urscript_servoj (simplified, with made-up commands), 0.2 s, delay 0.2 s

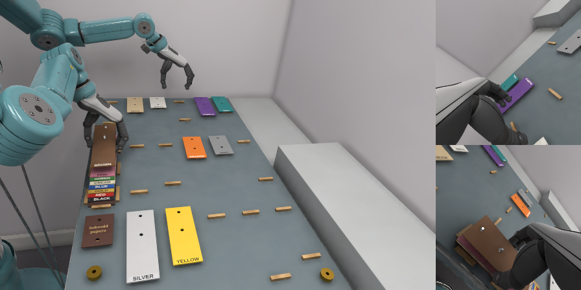R joints 47 -7 -86 87 16 -102 84, 331 94 64, -19 -12 -97, 98 -2 -19, 45, tips 15 17 124, 22 77 126, 4 77 126. L joints 29 35 -10 79 36 -63 2, 560 407 104, 0 0 -100, -100 0 0, 65, tips 15 -7 124, 22 -86 126, 4 -87 126. Torso joints 385. Base. Camera 413 -629 512, 26 81 -52, 97 -24 10
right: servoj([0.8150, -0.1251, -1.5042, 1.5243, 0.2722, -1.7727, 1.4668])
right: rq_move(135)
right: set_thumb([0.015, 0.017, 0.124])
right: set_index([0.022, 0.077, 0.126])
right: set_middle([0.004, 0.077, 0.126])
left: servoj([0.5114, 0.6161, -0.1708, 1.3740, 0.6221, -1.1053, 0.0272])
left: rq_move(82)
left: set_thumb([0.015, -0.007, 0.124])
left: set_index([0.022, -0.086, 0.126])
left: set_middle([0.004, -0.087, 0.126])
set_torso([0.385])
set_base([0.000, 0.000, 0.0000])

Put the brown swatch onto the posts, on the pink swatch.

right: servoj([0.8208, -0.1723, -1.5148, 1.4515, 0.2775, -1.8068, 1.4502])
right: rq_move(173)
right: set_thumb([0.015, 0.020, 0.124])
right: set_index([0.021, 0.075, 0.126])
